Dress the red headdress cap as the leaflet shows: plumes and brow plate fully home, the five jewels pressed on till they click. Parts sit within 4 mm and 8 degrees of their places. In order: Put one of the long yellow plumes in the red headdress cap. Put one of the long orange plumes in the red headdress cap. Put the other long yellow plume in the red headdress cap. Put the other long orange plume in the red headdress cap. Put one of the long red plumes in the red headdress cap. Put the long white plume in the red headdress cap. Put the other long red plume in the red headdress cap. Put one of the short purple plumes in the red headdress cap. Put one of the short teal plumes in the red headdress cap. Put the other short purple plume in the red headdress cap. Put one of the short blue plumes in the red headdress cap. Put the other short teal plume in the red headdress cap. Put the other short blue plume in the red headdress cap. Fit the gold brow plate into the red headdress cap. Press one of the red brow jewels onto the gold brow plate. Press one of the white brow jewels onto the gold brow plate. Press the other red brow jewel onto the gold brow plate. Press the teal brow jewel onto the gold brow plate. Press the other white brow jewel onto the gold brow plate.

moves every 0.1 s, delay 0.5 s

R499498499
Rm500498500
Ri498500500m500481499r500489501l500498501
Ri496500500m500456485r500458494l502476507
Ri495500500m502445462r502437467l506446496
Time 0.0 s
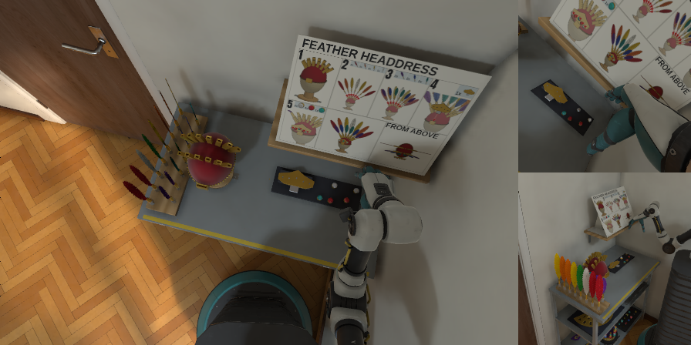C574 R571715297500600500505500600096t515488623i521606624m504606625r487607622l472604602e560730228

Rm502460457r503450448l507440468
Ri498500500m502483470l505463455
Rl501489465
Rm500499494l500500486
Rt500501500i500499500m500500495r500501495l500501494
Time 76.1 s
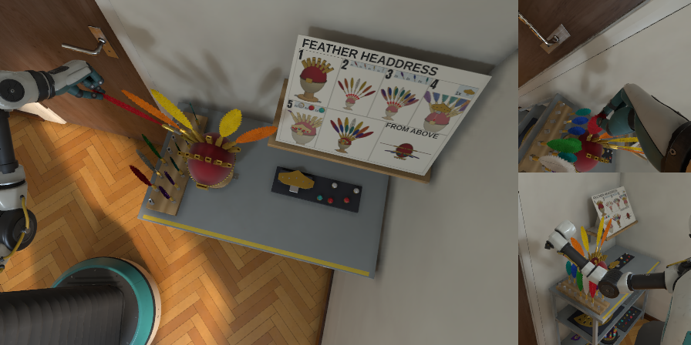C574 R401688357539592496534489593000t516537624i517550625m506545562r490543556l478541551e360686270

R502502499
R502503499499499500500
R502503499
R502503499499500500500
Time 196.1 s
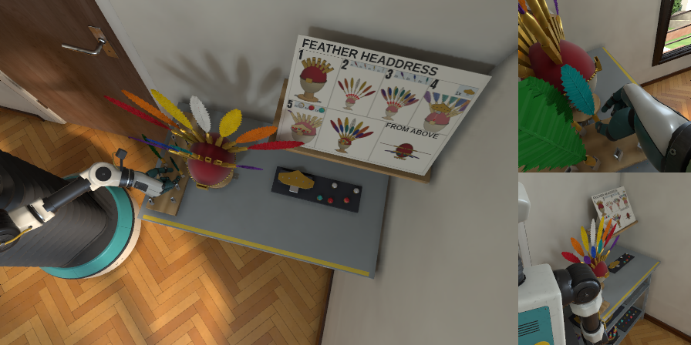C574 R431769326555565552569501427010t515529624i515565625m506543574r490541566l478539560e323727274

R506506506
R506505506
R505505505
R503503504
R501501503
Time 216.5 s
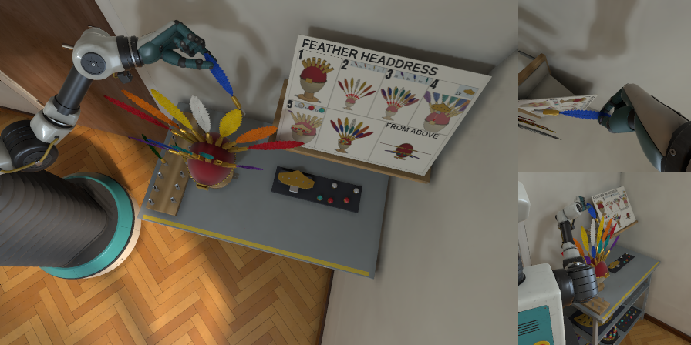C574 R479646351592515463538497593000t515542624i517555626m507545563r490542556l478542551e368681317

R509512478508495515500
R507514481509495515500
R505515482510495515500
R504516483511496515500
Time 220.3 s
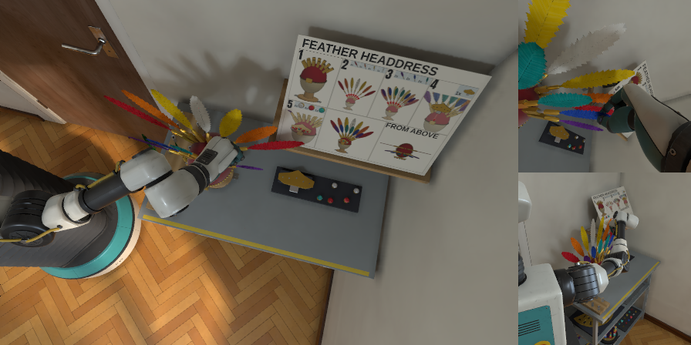C574 R487692314547587512532470590000t516541624i518554625m507545563r490543556l478542551e382675274

R496503501500501500500
R496502501
R496501501
R496502501
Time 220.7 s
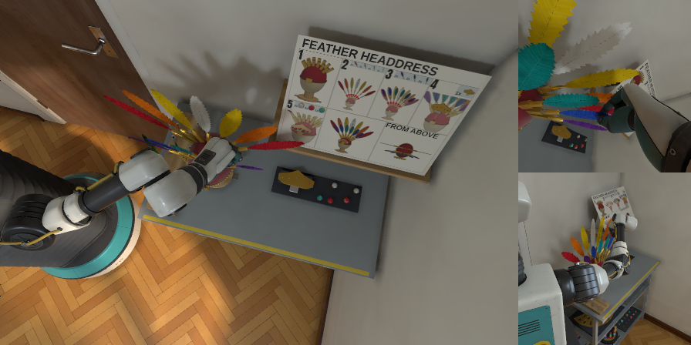C574 R486694314547587512533470589000t516541624i518554625m507545563r490543556l478542551e381678273

hold
R499498500500500500500
R499498500t504511496i501488495
hold
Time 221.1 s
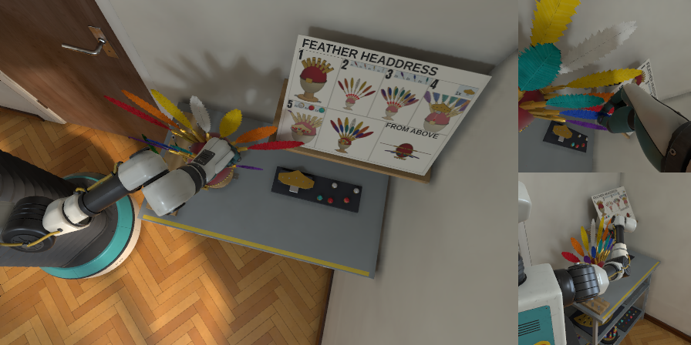C574 R485696315548587511534470589000t516542624i518554625m507545563r490543556l478542551e380679272

hold
hold
hold
Rt502507498i501493498
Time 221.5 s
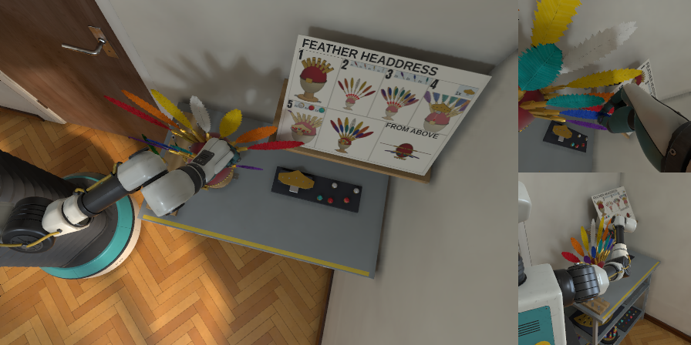C574 R486696315548587511534470589000t516542624i517554625m507545563r490543556l478542551e380679272

Rt500501500i500499500
Rt500498500i500502500
R498498500t501496500i500503500
Rt500491499i499508499m500500502r500499501l500499501
Rt500491500i499508500m500501504r500497503
Ri499504500m500500505r500498506l501498505
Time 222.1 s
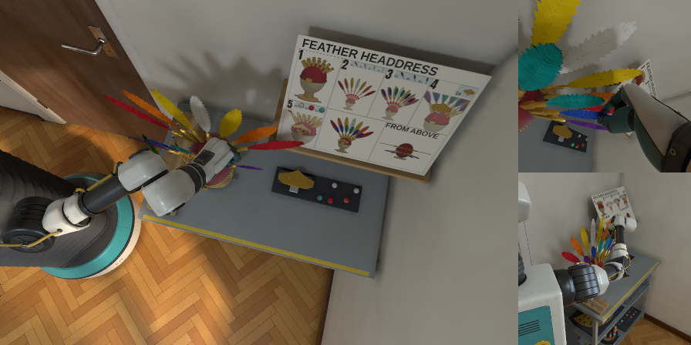C574 R485696315548587511534470589000t515541625i517555626m507545563r490543556l478542551e380679272

Rt500498500m500498507r500499504l501499503
R496494499t500491500i499508500r500500503l501499506
R490484498t500479500i500521500m500499504r500500502
R485478495499501501500t500470500i500529500m500500502l500499504
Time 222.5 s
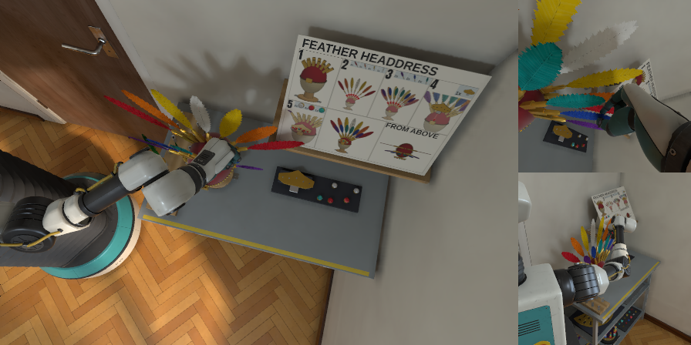C574 R486696315548587511534470589005t515533624i516562625m507545565r490541557l478541552e380679272

R481479489498502502500m500500502r500500502
R479488483497505504500r500500502
R477499476496509507500r500500502
R477508473496513509500t500499500r500500502l501500500
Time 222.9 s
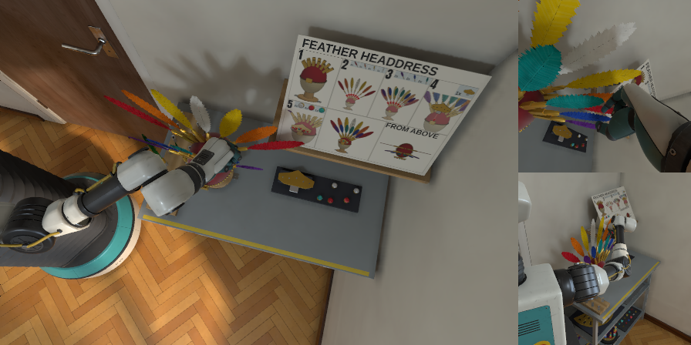C574 R483692314548587511534470589028t515517625i515578626m507543572r490540563l479539558e380680271

R478515474496515509500
R479520476496516508500
R479524478495516508500
R478526479495516508500
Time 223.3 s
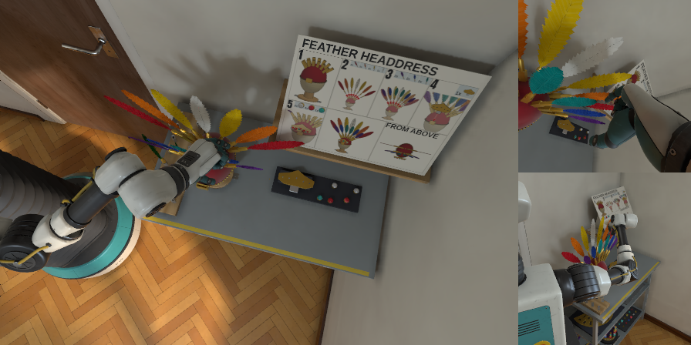C574 R476689307543590504543476587054t515500624i515593625m507543574r490540565l478539560e377681259

R477529480496517507500
R476530480496518506500
R475532481496518506500
R474533481497518505500
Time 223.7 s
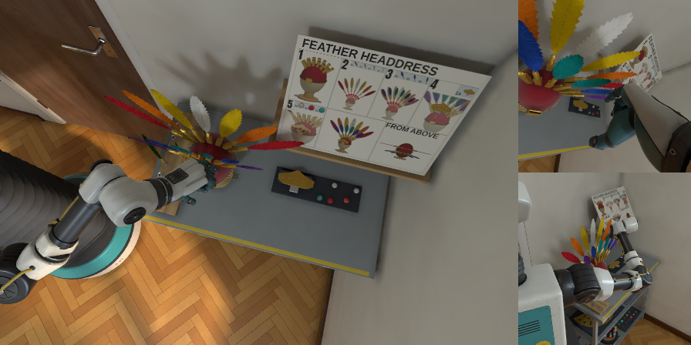C574 R466700294529595487567490574054t515499624i515593625m507543574r490540566l479539560e372682245

R473534480497518504500
R472534480498518503500
R471535480499519502500
R469536480500519501500
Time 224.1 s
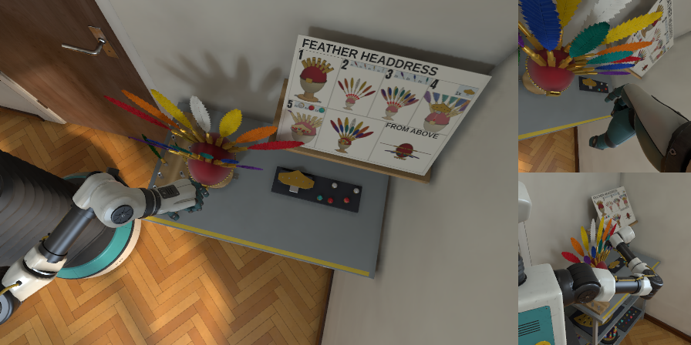C574 R456712286517596477582499557054t515499624i515593625m507543574r490540566l479539560e366680234

R468536480501519500500
R467537479502519499500
R467536479503519499500
R466535479505518499500
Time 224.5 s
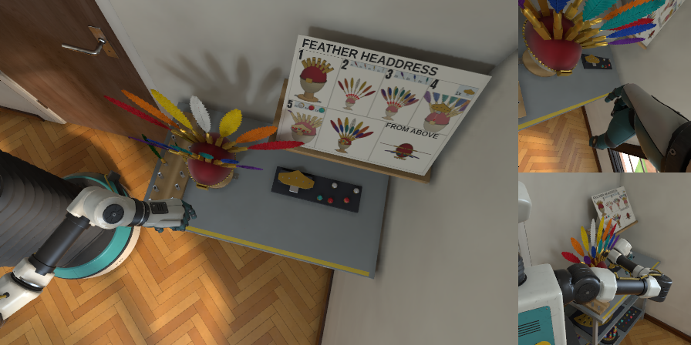C574 R444728277506595471595504532054t515499624i515593625m507543574r490540566l479539560e361675225

R465534479506518498500
R466531480507517498500
R467529480509517498500
R469526481509515498500
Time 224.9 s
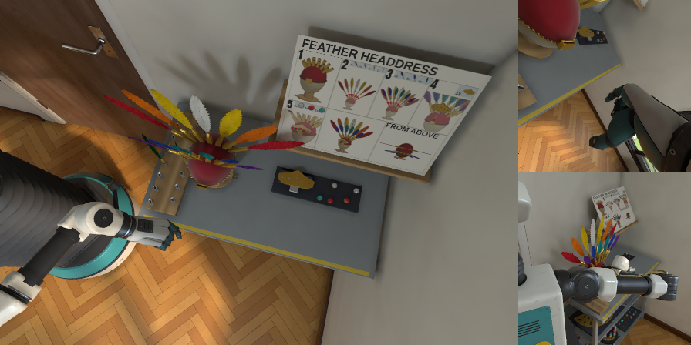C574 R430744268499596473600502505054t515499624i515593625m507543574r490540566l479539560e357671219

R473521484508513499500
R480515489506509500500
R490506495503504500500
R497501499
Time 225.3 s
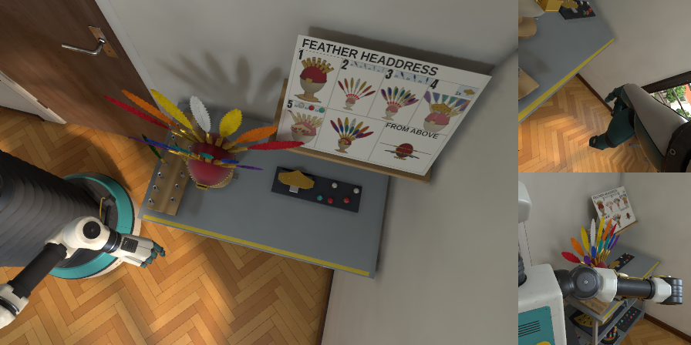C574 R416759259497599484598500479054t515499624i515593625m507543574r490540566l479539560e353669215

hold
hold
hold
hold
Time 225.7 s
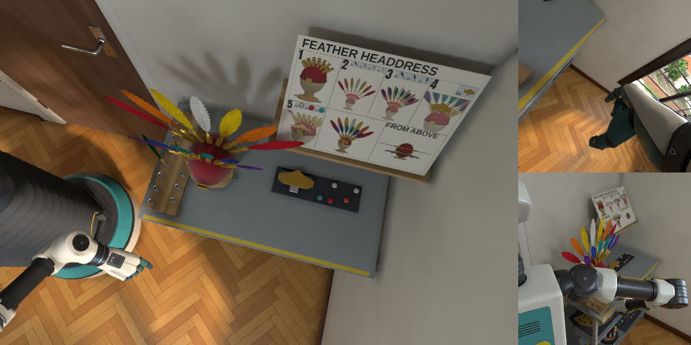C574 R407766254497600494594501466054t515499624i515593625m507543574r490540566l479539560e349668212

R501499502
hold
hold
hold
hold
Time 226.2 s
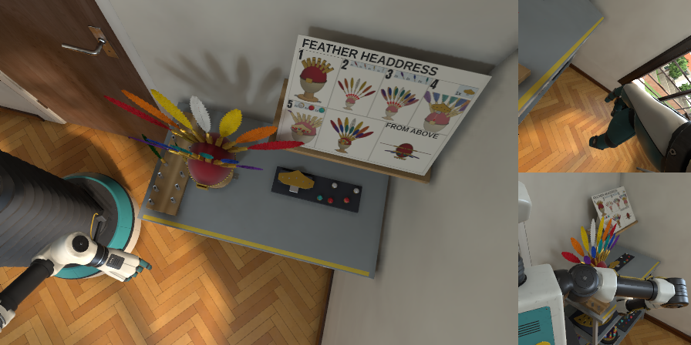C574 R407766254496600494594501466054t515499624i515593625m507543574r490540566l479539560e349668212

B499499501
B498498502
B497497504
B497496505
B496494506
